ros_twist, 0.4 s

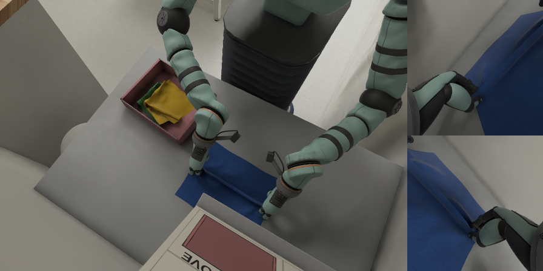R 531 40 811, 1 1 -100, 100 8 1, 0, tips 12 38 102, 18 47 104, 4 47 104. L 518 266 811, 1 0 -100, -100 -5 -1, 0, tips 13 -37 102, 18 -48 104, 4 -47 104. Base. Camera 674 181 1598, -28 -23 -93, -57 82 -3

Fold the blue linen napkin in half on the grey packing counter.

right_twist: {linear: {x: 0.001, y: 0.001, z: 0.035}, angular: {x: 0.00, y: 0.00, z: 0.02}}
right_gripper: {position: 0.000}
right_thumb: {thumb_x: 0.000, thumb_y: 0.000, thumb_z: 0.000}
right_index: {index_x: -0.001, index_y: -0.004, index_z: -0.002}
right_middle: {middle_x: -0.001, middle_y: -0.004, middle_z: -0.002}
left_twist: {linear: {x: 0.002, y: 0.000, z: 0.034}, angular: {x: 0.00, y: 0.01, z: 0.02}}
left_gripper: {position: 0.001}
left_thumb: {thumb_x: 0.000, thumb_y: 0.000, thumb_z: 0.000}
left_index: {index_x: 0.000, index_y: 0.000, index_z: 0.000}
left_middle: {middle_x: 0.000, middle_y: 0.000, middle_z: 0.000}
cmd_vel: {linear: {x: 0.000, y: 0.000}, angular: {z: 0.000}}
